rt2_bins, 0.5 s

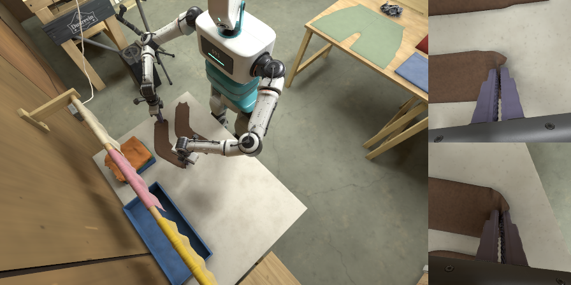R 446 -189 14, 6 8 -99, -60 -79 -10, 5. L 504 128 15, 3 -10 -99, -32 94 -10, 5. Base. Camera 640 562 1152, -26 -33 -91, -74 68 -4

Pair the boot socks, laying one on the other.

0 118 129 155 128 128 127 242 118 128 155 128 127 127 242 128 128 128
